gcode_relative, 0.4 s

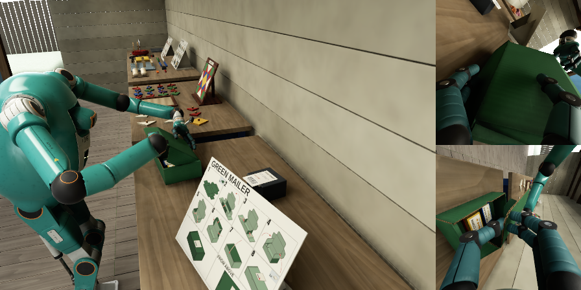R 425 -97 968, -2 92 -39, -10 39 91, 0, tips 0 -10 144, 12 9 144, -12 4 143. L 555 77 880, 4 -96 -28, -64 -24 73, 98, tips 0 58 146, 12 -57 147, -12 -57 147. Base. Camera 450 -1298 1500, 17 89 -42, 98 -20 -3

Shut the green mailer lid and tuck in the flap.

T1 G91 G1 X5.2 Y0.1 Z-24.6 A1.8 B-29.4 C-0.6 S0.0
T1 M100 (middle) 0.0 1.6 0.6
T2 G91 G1 X-0.3 Y-0.2 Z-0.3 A0.2 B-0.1 C0.4 S98.9
